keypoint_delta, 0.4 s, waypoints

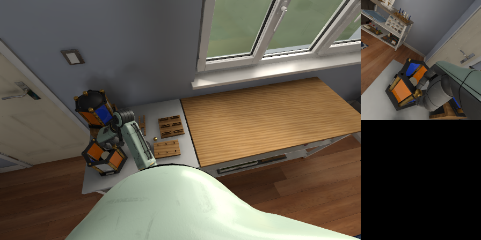R -364 737 341, 0 100 0, -100 0 -4, 8, tips 12 37 149, 27 73 150, 8 54 84, -13 50 75. Base. Camera 1667, 0 82 57, 100 0 0

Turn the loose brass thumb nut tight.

R500499500505501499496501499t507496500i494504500m500500500r500500500 B500500500
